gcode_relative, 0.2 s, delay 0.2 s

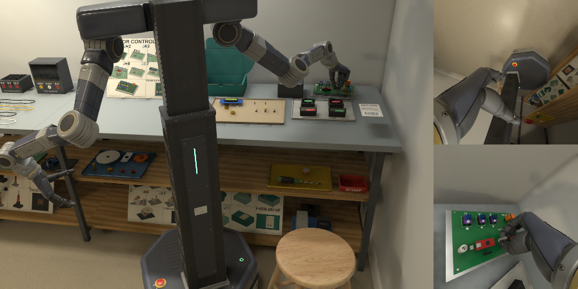R 241 -801 846, -2 -5 -100, 24 -97 4, 2, tips 15 37 124, 23 55 125, 6 54 125, -10 43 56, -22 42 51. L 25 425 748, 26 -89 -38, 48 -23 85, 96, tips 15 12 123, 21 -106 124, 4 -106 125, -13 -107 122, -28 -104 102. Base. Camera -1228 220 1545, 83 -24 -50, -30 -95 -6

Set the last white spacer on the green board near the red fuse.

T1 G91 G1 X0.4 Y0.2 Z0.1 A0.0 B0.0 C0.0 S4.7
T1 M100 (thumb) 0.0 -5.8 1.1
T1 M100 (index) 0.5 4.3 0.6
T1 M100 (middle) 0.1 4.3 0.7
